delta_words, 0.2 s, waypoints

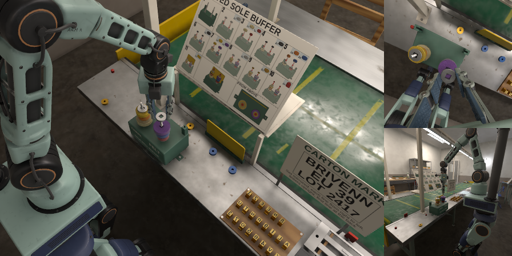R -99 826 627, -1 100 1, 100 1 -8, 35. Base. Camera 1060, 0 82 57, 100 0 0

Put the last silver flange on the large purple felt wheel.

R left 1 down 3 tipaway 0 close 11 B500500500
